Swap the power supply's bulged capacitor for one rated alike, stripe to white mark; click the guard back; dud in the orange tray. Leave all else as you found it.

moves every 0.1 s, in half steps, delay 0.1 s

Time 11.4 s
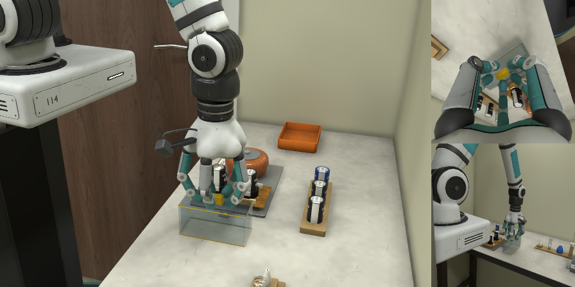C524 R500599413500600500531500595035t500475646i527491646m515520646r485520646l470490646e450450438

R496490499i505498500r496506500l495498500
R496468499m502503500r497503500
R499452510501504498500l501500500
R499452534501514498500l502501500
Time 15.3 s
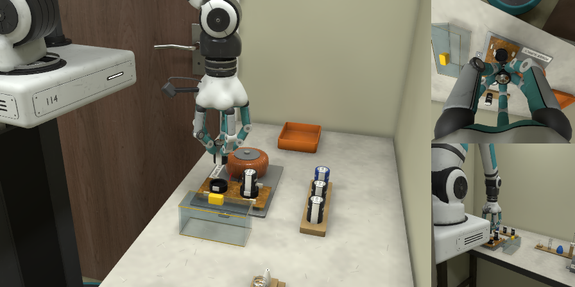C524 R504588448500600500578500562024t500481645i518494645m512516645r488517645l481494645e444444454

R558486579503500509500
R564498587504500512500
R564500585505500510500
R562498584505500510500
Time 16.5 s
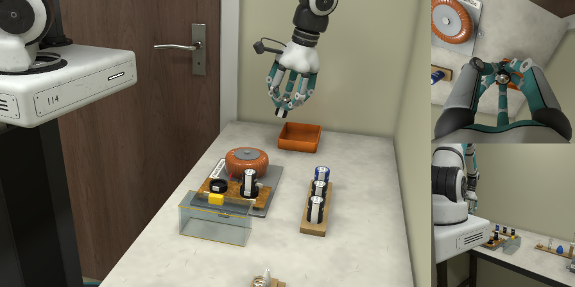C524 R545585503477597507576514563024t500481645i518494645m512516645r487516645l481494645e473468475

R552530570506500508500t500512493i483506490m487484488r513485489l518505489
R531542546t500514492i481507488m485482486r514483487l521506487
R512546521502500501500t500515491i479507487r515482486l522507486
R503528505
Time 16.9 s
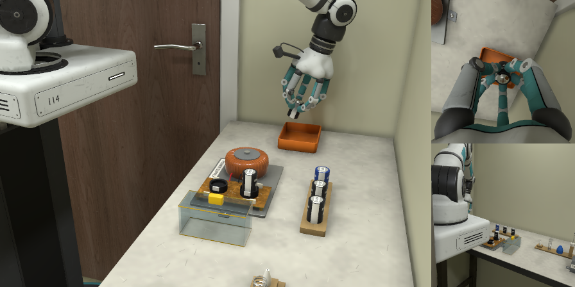C524 R554592516472596509575516563024t500481645i518494645m512516645r487516645l481494645e484485482

R499508497t500510495i486505493m488487491r511488492l515504492
R497498497t500509496i487505493m489488491
hold
Rt500510495
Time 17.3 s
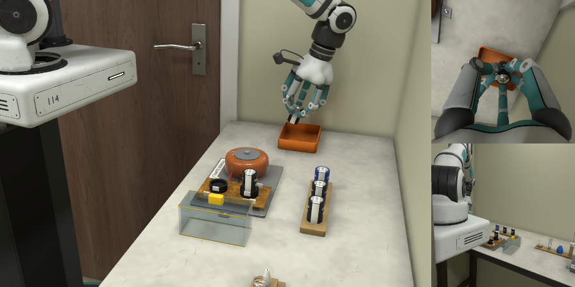C524 R554595516472596509576516563025t500481645i518494645m512517645r487517645l481494645e485488482

hold
R498500499
R498514499
R498530499
R499540497
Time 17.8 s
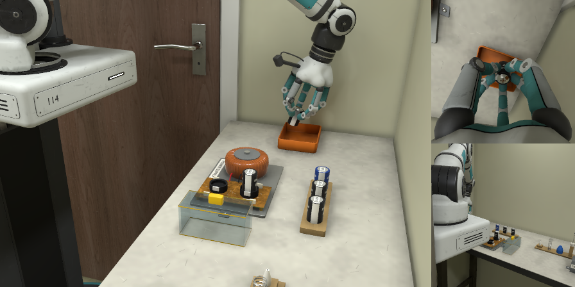C524 R554598516472596509576516563025t500481645i518494645m512517645r487517645l481494645e485489483

R497542497
R496532499
R498518499
R498506499
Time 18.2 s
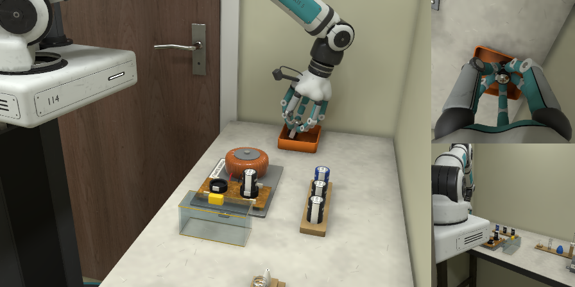C524 R554606515472596509576516563025t500481645i518494645m512517645r487517645l481494645e487494483

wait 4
Rt500508496i490504494m491490493r509491494l511504494
R498498499t500503499i496501498m497497498r503497498l504501498
Rt500499500i501500500m500501500r500501500l499500500
hold
R496498499t500499500i501500500m500501500r500500499
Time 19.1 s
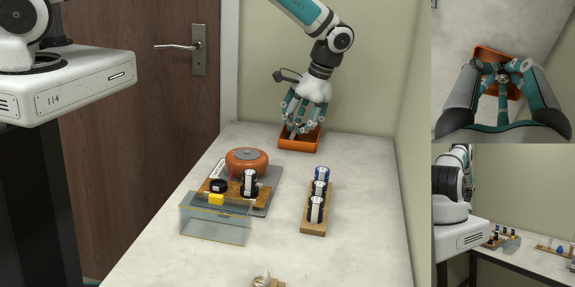C524 R555607515472596509576516563027t500480646i519494645m513517646r487518646l480494645e488495483

Rt500499500r500500499l500499500
Rt500497500i503499500m502502500r498502500l498499500
Rt500491500i508497500m504506500r496506501l492497500
Rt500488500i512496500m507509500r493510501l488496500
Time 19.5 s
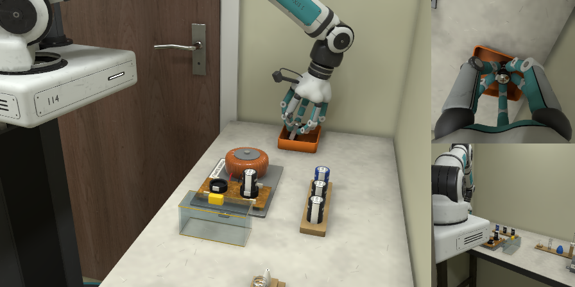C524 R555607515472596509576516563030t500478646i520493646m513519646r486519645l479493646e487495483

R501490498t500490501i510497501r495508501l491497501
R505470497
R511446493499498497500i503499501m502502501
R515428486499492496500
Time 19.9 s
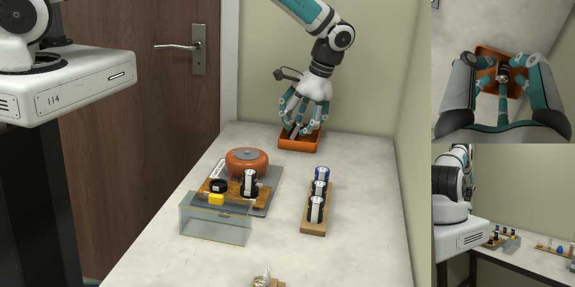C524 R555604515472596509576516563051t500467646i531490646m520527646r480527646l469490646e487494483

R513430468502488494500l499500500
R503454436503484491500
R491480408501482490500
R485492396501482490500
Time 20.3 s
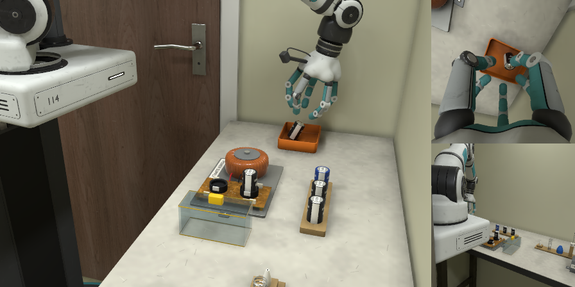C524 R558592510475597508572513568053t500466647i532490647m520528647r480528646l468490646e484485479

R483496395501482492500
R483496395499482491500
R483498393499482491500
R483498393499484491500
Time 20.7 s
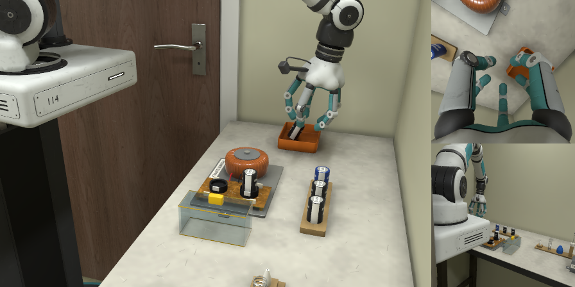C524 R555591485482598506561506579053t500466647i532490647m520528647r480528646l467490646e480475469

R483498395499484491500
R483496395499482491500
R483496395499482491500
R483498393499482491500
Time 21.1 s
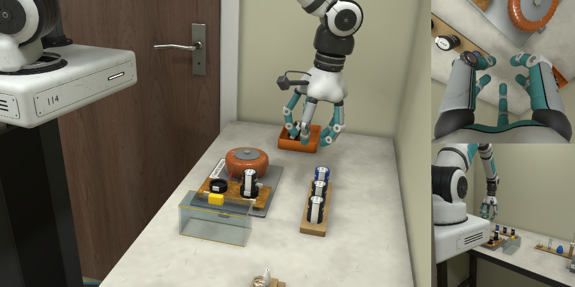C524 R552591462488599504551502586053t500466647i532490647m520528647r480528646l467490646e476469459

R483498393497482491500
R485498396497484491500
R485498396497484491500
R483498395496482492500
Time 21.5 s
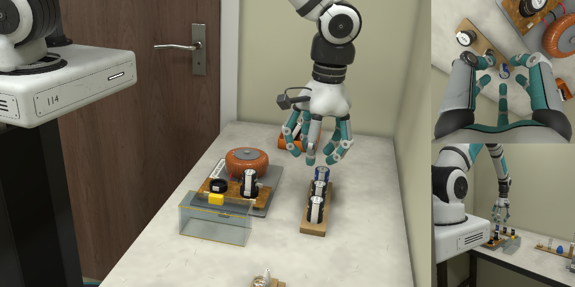C524 R549591439495600502539500592053t500466647i532490647m520528647r480528646l467490646e473466449

R483502406498484493500
R488516435497490495500
R493522464497494497500
R496514486
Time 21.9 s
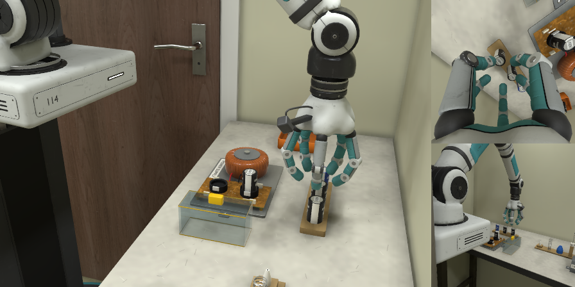C524 R547593420500600501529500596053t500466647i532490647m520528647r480528646l467490646e471465441

hold
hold
hold
hold
